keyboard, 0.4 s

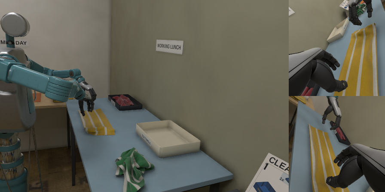R -327 439 1296, 7 99 14, 36 -15 92, 44, tips 15 17 124, 21 76 126, 4 76 125. L -375 438 1556, 15 99 -5, -91 15 39, 44, tips 15 -17 124, 21 -76 125, 4 -77 126. Base. Camera 551, 1 24 97, 100 -5 0

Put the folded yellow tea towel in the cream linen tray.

R> a6 f1 w24 k3 q14 j1 L> d37 f1 s21 i2 e14 j2
